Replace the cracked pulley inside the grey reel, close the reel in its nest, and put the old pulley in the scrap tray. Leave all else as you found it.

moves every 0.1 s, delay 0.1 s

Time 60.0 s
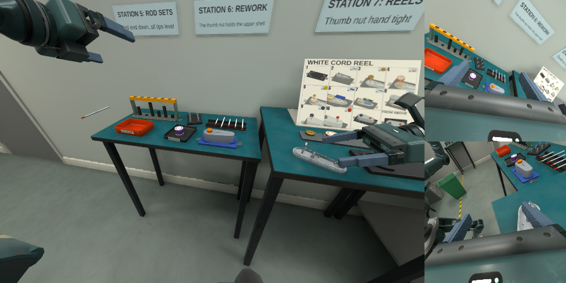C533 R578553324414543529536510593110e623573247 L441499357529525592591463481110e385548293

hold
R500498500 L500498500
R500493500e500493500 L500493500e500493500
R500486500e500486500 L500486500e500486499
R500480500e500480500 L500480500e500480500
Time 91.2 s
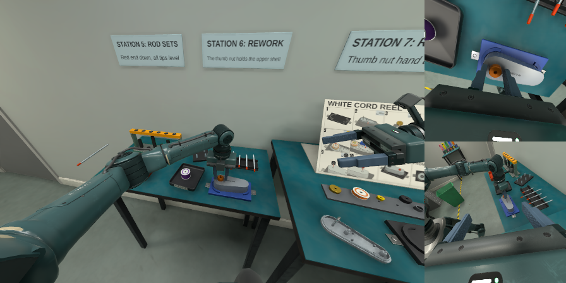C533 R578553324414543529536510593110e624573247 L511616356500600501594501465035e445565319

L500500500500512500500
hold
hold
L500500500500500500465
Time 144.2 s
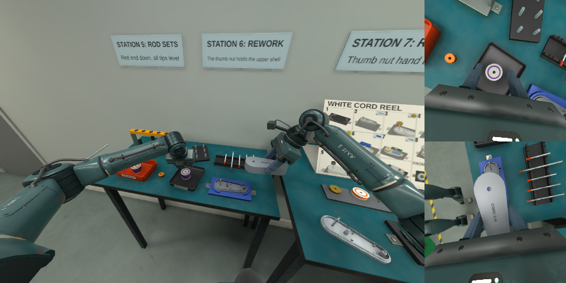C533 R551590348457590509520500598052e602567278 L469615374498590544600500503054e407566308

L501523497
L501526497
L500521499
L500512500
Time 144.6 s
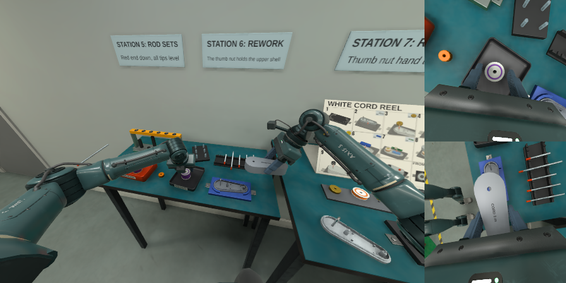C533 R551590348457590509520500598052e603567278 L469623373498590544600500504054e408570307

hold
hold
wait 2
L500499500500500500460
L500499500500500500460
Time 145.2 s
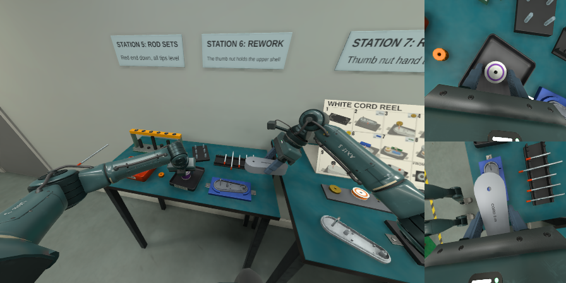C533 R551590348457590509520500598052e603567278 L469625373498590543600500504054e408570306

L500500500500500500460
L500500500500500500460
L500498500500500500490
L501488500500501500490
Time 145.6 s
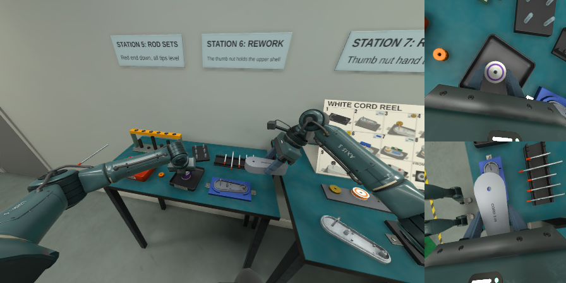C533 R551590348457590509520500598052e603567278 L469625373498590543600500504043e408570307

L503474499500503500490
L507460497499506500500e497481506
Re498504500 L513453495498511500500
L524463490498515501500
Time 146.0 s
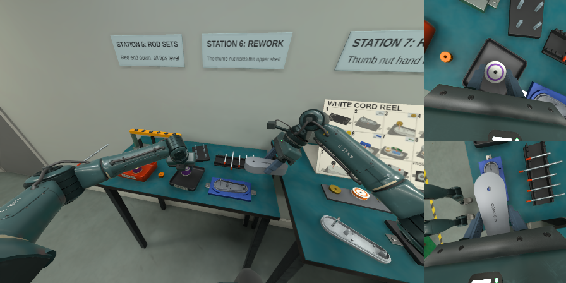C533 R551590348457590509520500598052e602567278 L471612372501590543600500497043e407564309

L533479486499518501500
L540492485499519500500
L542497484499520500500
L542500483500520500500
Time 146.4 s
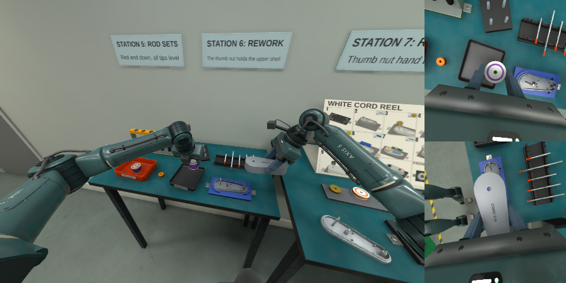C533 R551590348457590509520500598052e602568278 L486604366512591539596500471043e413562312

L542501483500520499500
L542501484501520499500
L540502485501519499500
L531509487501516499500
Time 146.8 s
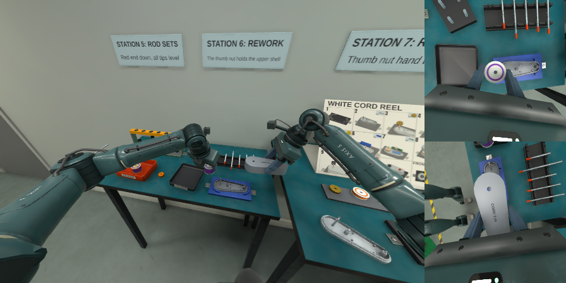C533 R551590348457590509520500598052e602568278 L503604359523591535583500444043e421564315

L522515491501512499500
L511512496501506499500
L504504499
hold
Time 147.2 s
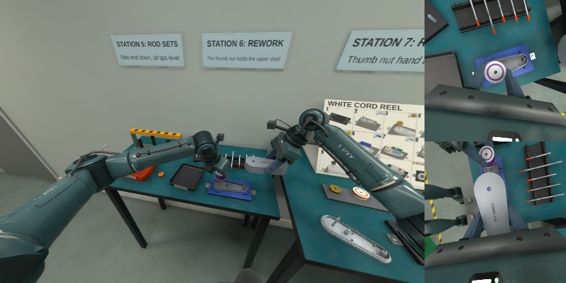C533 R551590348457590509520500598052e602568278 L511609356529590532574500433043e424566315

L499499500500500500500
L499500500
L499503500
L500506500
L500508500
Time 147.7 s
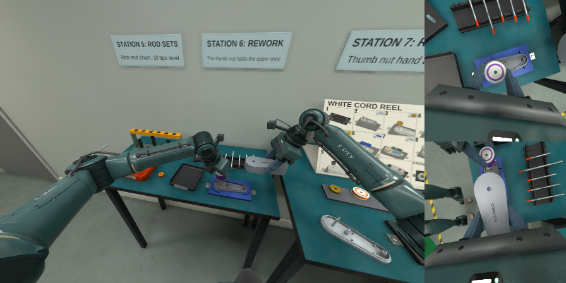C533 R551590348457590509520500598052e602568278 L511609356529590532574500433043e424566315

L500509500
L500513500
L500516500
L500517500
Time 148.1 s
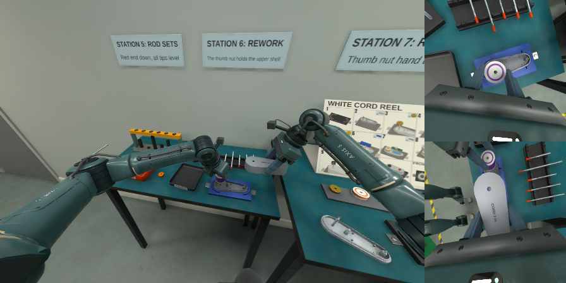C533 R551590348457590509520500598052e602568278 L511614356529590532574500433043e424569314

L500516500
L500515500
L499512500
L500507500
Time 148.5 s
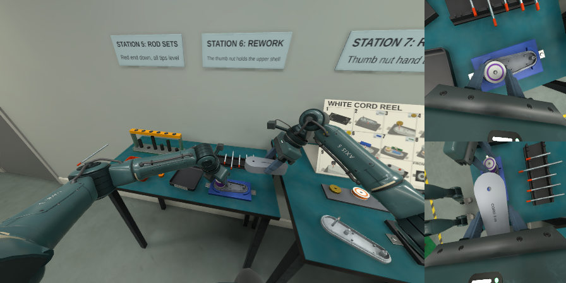C533 R551590348457590509520500598052e602568278 L511621356529590532574500433043e424571313

hold
hold
hold
L500500499500500500513
hold
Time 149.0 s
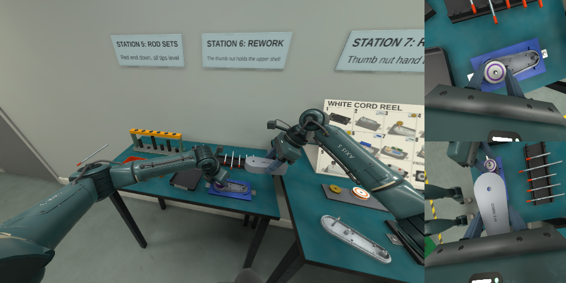C533 R551590348457590509520500598052e602568278 L511622356529590532574500433043e424572313

hold
hold
L499493501
L499481501
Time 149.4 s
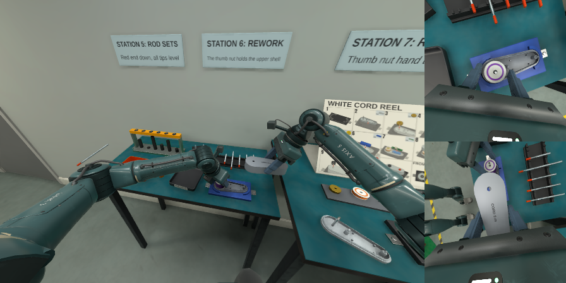C533 R551590348457590509520500598052e602568278 L511622356529590532574500433056e424571313

L491470502499498500500
L477466505496494500500
R493502501 L463474510493490501500
R481505504 L453487513490487501500
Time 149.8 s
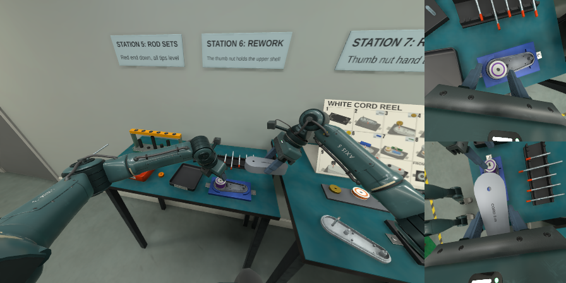C533 R551590348457590509520500598052e601568279 L505610357527591531578498437056e418565314

R469513507 L447498513489486501500
R459521509 L445501514490485502500
R455528510 L446501513490484503500
R454529510 L447501513490484503500
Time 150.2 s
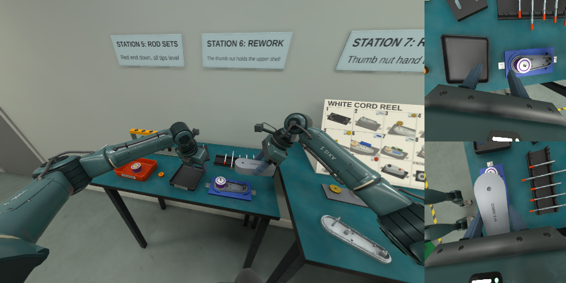C533 R537597351457590509520500598052e592570284 L483608363519596522589492456056e409562310

R461528509 L447501514491484503500
R472527506 L446500514491484503500
R486520503 L447501513492484504500
R494509501 L447503513492484505500e492490497
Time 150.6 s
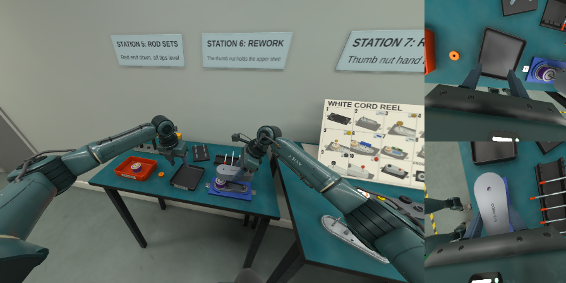C533 R522608354457590509520500598052e583574286 L460608369511599512598491480056e403560307

L453513511492484505500e497495499
R500500500 L461527509493485505500
L474535506495488504500
L484531504497491503500
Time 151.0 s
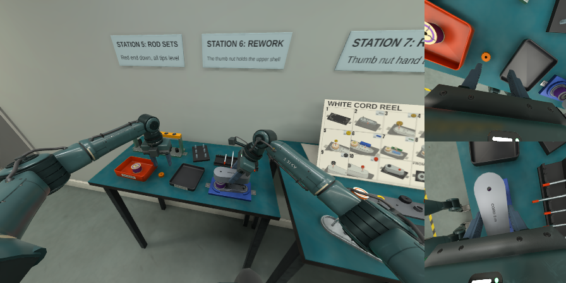C533 R522610355457590509520500598052e583574286 L442616374503600502600497503056e403560307

L492521501498495503500
hold
L500502500
hold
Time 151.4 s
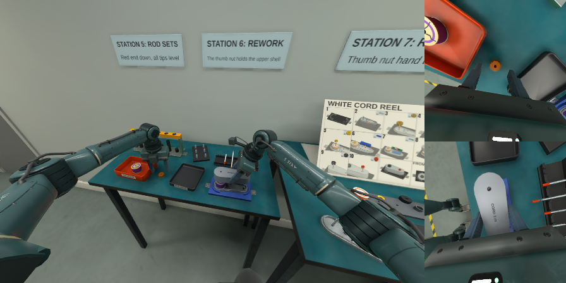C533 R522610355457590509520500598052e583574286 L439623374499600500600501509056e405562307

hold
R500508500 L500500500500477499500
R501516500 L500500500500454499500
R500520500 L500500500500443499500
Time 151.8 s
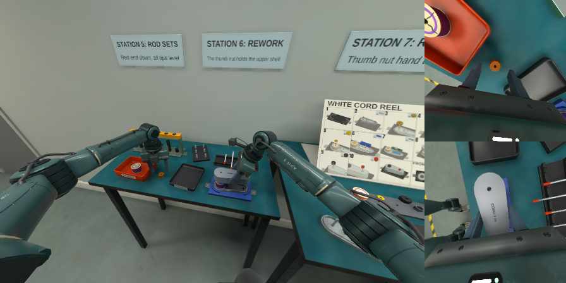C533 R522613355457590509520500598052e583575286 L439624374500600500592500540056e405563307

R500517500 L500500500500447500500
R500511500 L500500500500466500500
L501500500500487500500
hold
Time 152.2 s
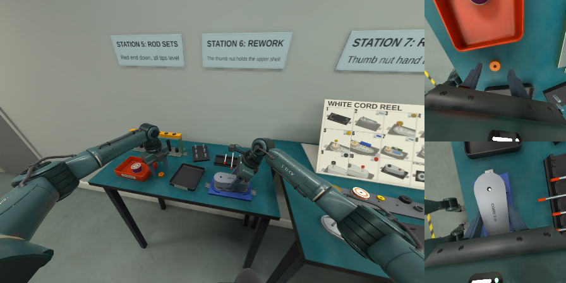C533 R522618355457590509520500598052e582577285 L439623374500600500560500580056e405564307

L500500500
R500500500 L500500500500497500487
R500503500 L500500500500478500500e500498501
R500507500 L500500500500458500500
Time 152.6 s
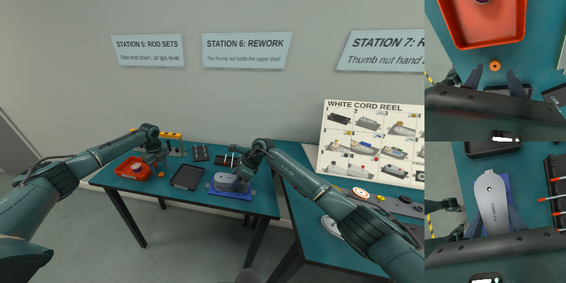C533 R522618355457590509520500598052e582577285 L439624374500600500550500587043e405564307

R500510500 L499499501500447499500
R500509500 L500500500500445499500
R500506500 L500500500500445499500
L501500500500446500500
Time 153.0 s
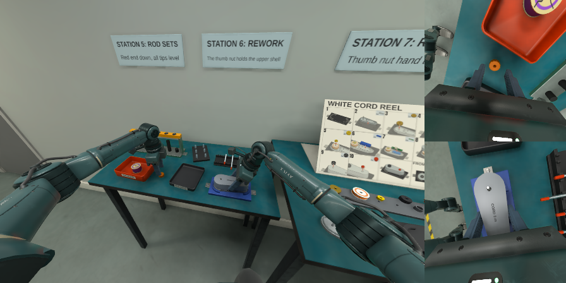C533 R522622355457590509520500598052e582578284 L439623374500600500475500597043e405566307

L500500500500446500500
L500501500500445499500e500501500
L500500500500445499500
L499499500500445499500
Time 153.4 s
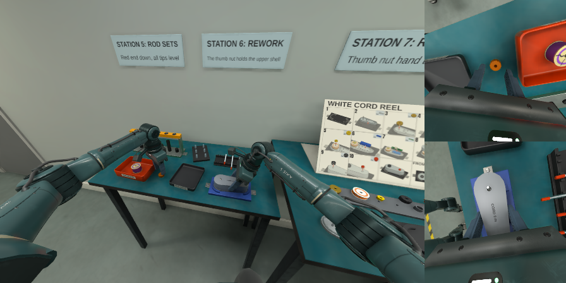C533 R522622355457590509520500598052e582578284 L439623374500600501413500550043e406567307

L500501499500446499500
L500500500500445500500
L500500500499445500500
L500500500500446499500
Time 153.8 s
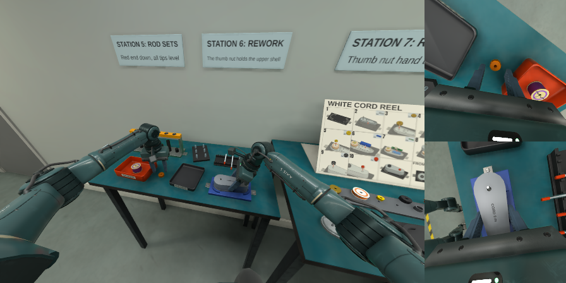C533 R522622355457590509520500598052e582578284 L439623374499600500404500473043e407569306

L500500500500446499500e501503499
L500500500500445500500
L500500500500445500500
L500501500500446499500
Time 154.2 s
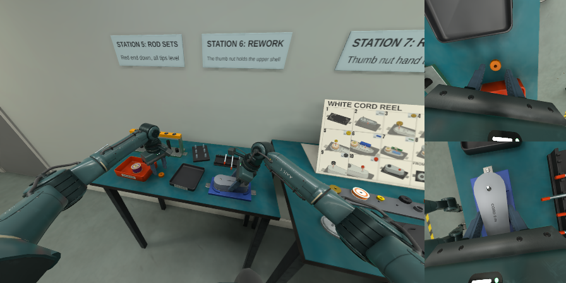C533 R522622355457590509520500598052e582578284 L439623374499600500452500412043e408571306

L500500500500446499500
L500500500500445500500
L500500500500445500500e502503500
L500501500500449500500
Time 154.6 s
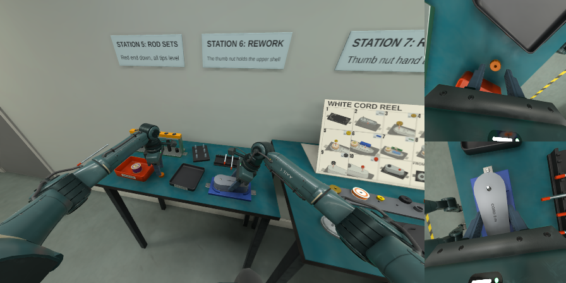C533 R522622355457590509520500598052e582578284 L439623374500600500529500404043e409574305

L500502500500465500500
L500505500500481500500
L499507500500489500500
L499510500500490500500
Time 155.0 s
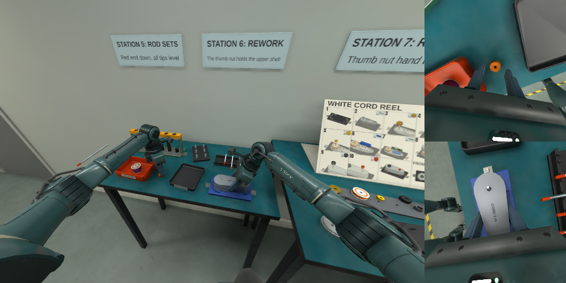C533 R522622355457590509520500598052e582578284 L438625374499600500562500421043e410575305

L500513500500493500500
L500514500
L500509500
hold
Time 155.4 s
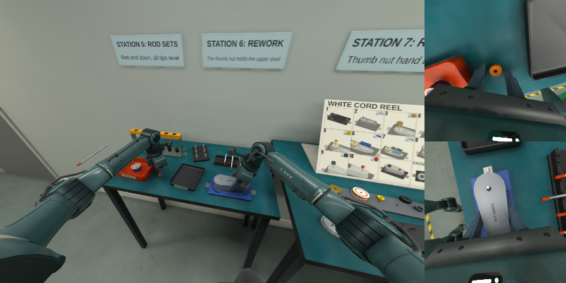C533 R522622355457590509520500598052e582578284 L438630374499600500567500425043e411577305

L500500500
hold
R500500500500500500516
hold
hold
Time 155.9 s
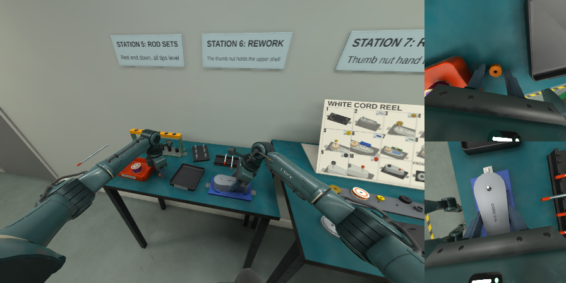C533 R522622355457590509520500598062e582578284 L438630374499600500566500425043e411577304

hold
hold
hold
L500500500500500500460
L500500500500500500460
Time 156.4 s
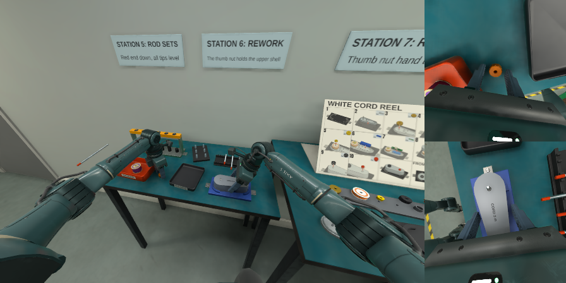C533 R522622355457590509520500598068e582578284 L438630374499600500566500425040e411577304

L500500500500500500460
hold
hold
hold
R500495500 L501493500
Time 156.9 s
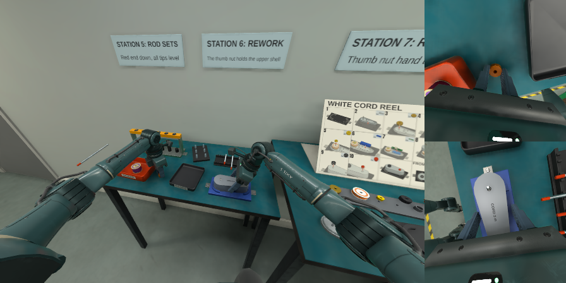C533 R522622355457590509520500598068e582578284 L438630374499600500566500425025e411577304

R500484500 L503482499
R503472499 L506468498500502500500
R509463498e509489502 L511457497500504500500
R520461496e515489499 L521457495500506500500
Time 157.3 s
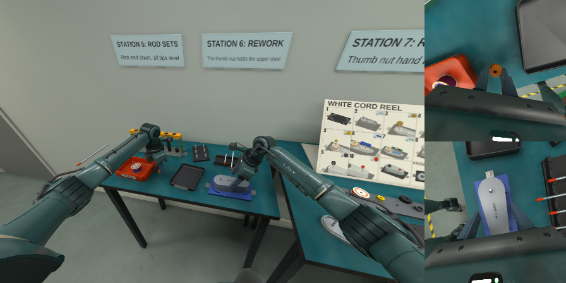C533 R523611354457590509520500598068e584575285 L441618373500600500564500423025e410574306

R532466494 L533468492500508500500
R539472492 L543482489500509500500
R541475491 L549493488499510500500
R541475491 L551499487499511500500e522503509
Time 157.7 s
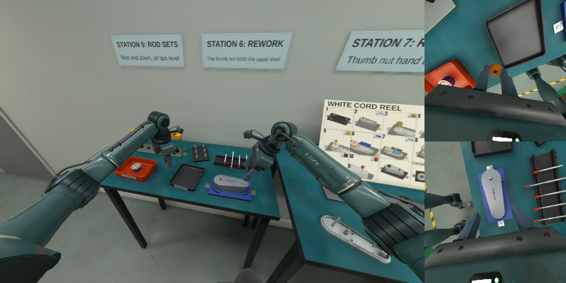C533 R538599351457590509520500598068e595571282 L457609369499600500554500416025e416573310

R541474491 L552501487500511500500e524502509
R536480492 L551500487500510500500
R530489493 L552500487500510499500
R519496496 L551500488500511499500
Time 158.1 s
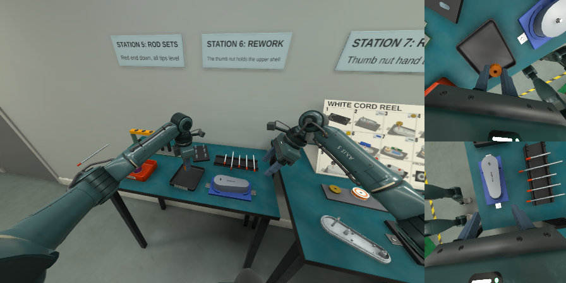C533 R554590348457590509520500598068e604567277 L479609363499600500540500408025e428574313

R508499498 L551500488500511500500
L551501487500511500500
L550503487500510500500
L544507489500509500500e530498503
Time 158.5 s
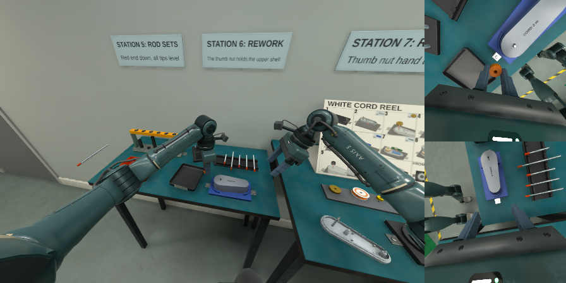C533 R556590347457590509520500598068e605567276 L501609358499600500525500403025e443575315

L534512492500507499500
L519511496500504499500
L508506498
hold
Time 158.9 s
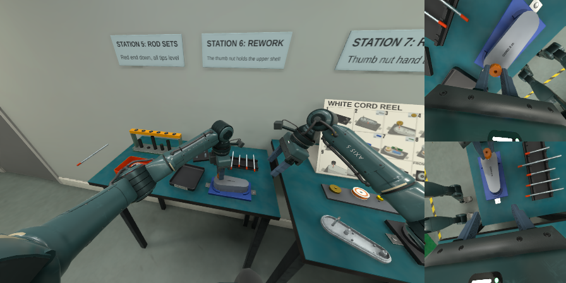C533 R556590347457590509520500598068e605567276 L511613356500600500519500402025e449575315

hold
hold
L499502501500499500500
L500504501500498500500
L500505501500495500500
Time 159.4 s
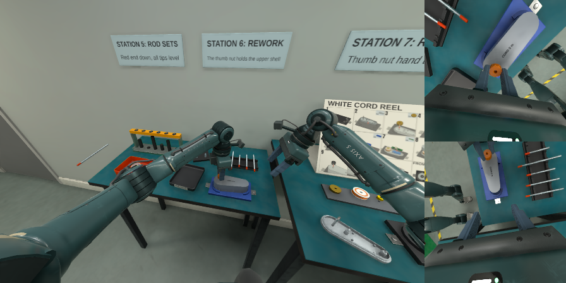C533 R556590347457590509520500598068e605567276 L510614356500600500520500402025e449575315

L500505500500492500500
L500504500500492500500
L500503500500498500500
L500501500500520500500
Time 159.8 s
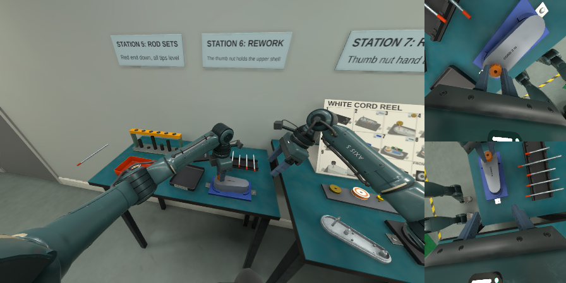C533 R556590347457590509520500598068e605567276 L510615356500600500528500404025e450576314

L500500500500543500500
L500500500500555500500
L500500500500557501500e494488505
L500500500500557500500
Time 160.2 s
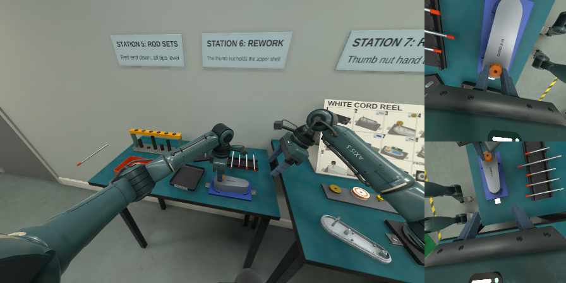C533 R556590347457590509520500598068e605567276 L511616356500600500459500409025e448573316

L500500500500558500500
L500500500500558500500
L500500500500557501500
L500500500500557501500e497489504
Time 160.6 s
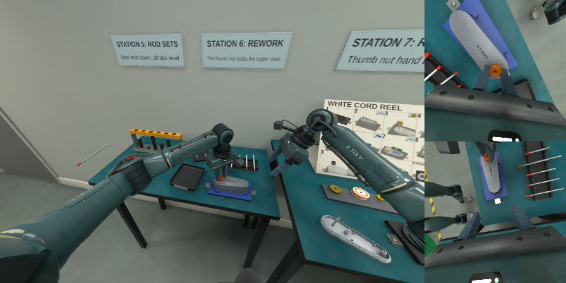C533 R556590347457590509520500598068e605567276 L511616356500600500405500470025e446569317

L500500500501557500500
L500500500501558500500
L500500500500558501500
L500500500500557501500
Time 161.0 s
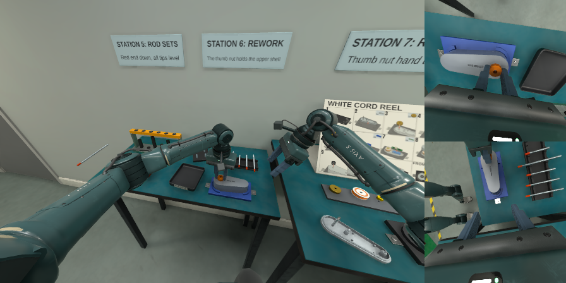C533 R556590347457590509520500598068e605567276 L511616356500600500413500550025e445566319

L500500500500557501500
L500500500500557501500e498491502
L500500500500557501500
L500500501501558500500
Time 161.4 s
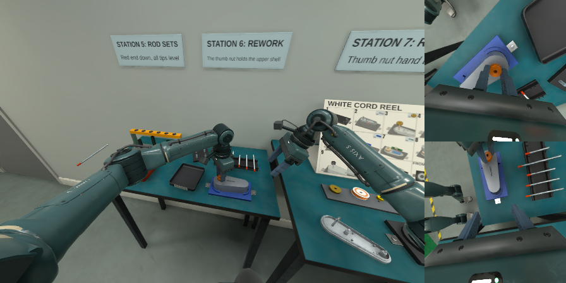C533 R556590347457590509520500598068e605567276 L511616356500600500479500598025e445563320

L499500501501558500500
L499500501501558501500
L500500501501557501500
L500500501501557501500e499492502
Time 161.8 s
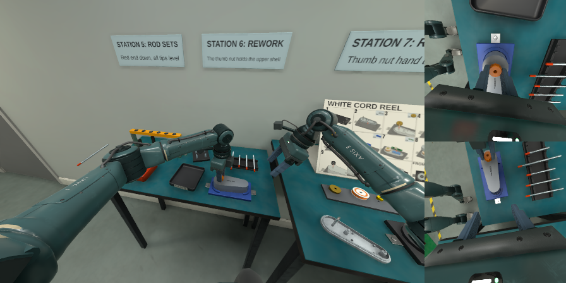C533 R556590347457590509520500598068e605567276 L511616356500600500559500581025e444561320

L500500501501557500500
L500500501501557500500
L500500501501557500500
L500500501501557500500
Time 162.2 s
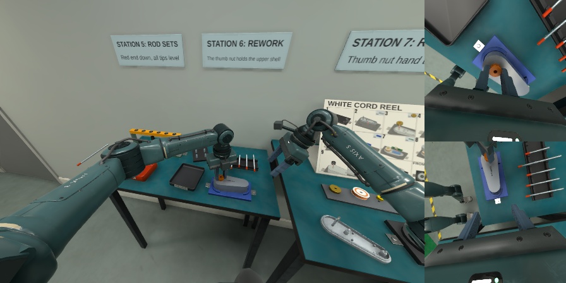C533 R556590347457590509520500598068e605567276 L511616356500600500599500511025e444559321

L500500501501557500500e498494501
L500500501501558500500
L500500501501554500500
L501500501500534500500
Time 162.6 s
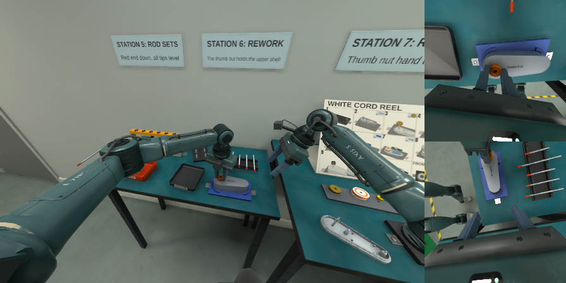C533 R556590347457590509520500598068e605567276 L510616356500600500576500435025e444557321

L501500501500513500500
hold
hold
L500500501501500500510
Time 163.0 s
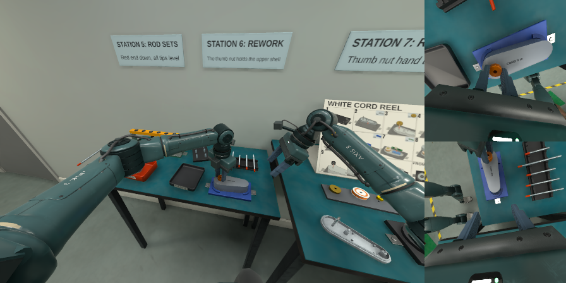C533 R556590347457590509520500598068e605567276 L510616356500600499568500427025e444557321

hold
hold
hold
L500500499500496500500
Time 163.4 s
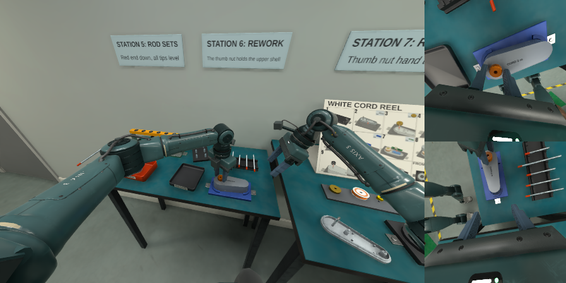C533 R556590347457590509520500598068e605567276 L510616356499600500568500426035e444557321

L500500499500477499500
L500500500500456499500e499501500
L500500500500446500500
L501500500500444500500
